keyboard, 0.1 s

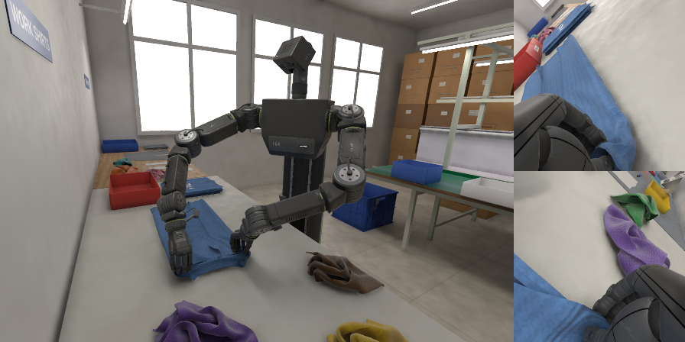R -208 480 676, -1 100 1, 49 1 -87, 1, tips 14 36 102, 17 51 105, 3 50 105, -11 47 102, -23 47 92. L -30 481 771, -3 100 7, 49 8 -87, 1, tips 13 -36 102, 17 -50 105, 3 -50 105, -11 -46 102, -24 -47 92. Base. Camera 514, 1 24 97, 100 -3 0

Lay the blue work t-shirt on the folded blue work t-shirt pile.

R> a4 r10 w8 x1 L> a4 r10 w7 x1
